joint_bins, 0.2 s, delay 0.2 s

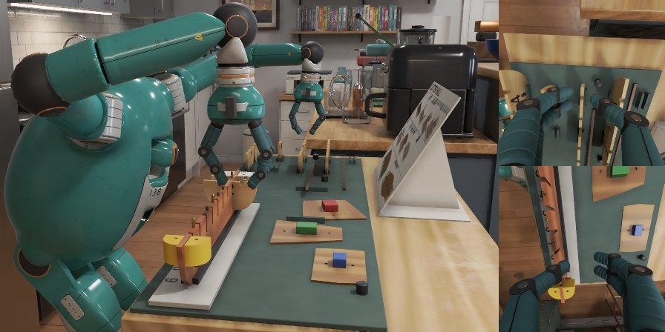R joints 114 108 -69 98 108 -104 20, 435 -466 166, 2 1 -100, 100 0 2, 34, tips 0 -26 145, 12 25 146, -12 25 147. L joints 122 94 -86 96 -72 96 28, 488 395 104, -6 -1 -100, 100 0 -6, 23, tips 0 21 145, 12 -20 147, -12 -20 147. Torso joints 380. Base. Camera 597 -1305 384, -16 96 -23, 99 17 0

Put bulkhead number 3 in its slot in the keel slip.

128 128 128 128 128 128 129 69 128 128 128 128 128 128 128 128 128 128 128 128 128 128 128 127 48 128 128 128 128 128 128 128 128 128 128 128 118 128
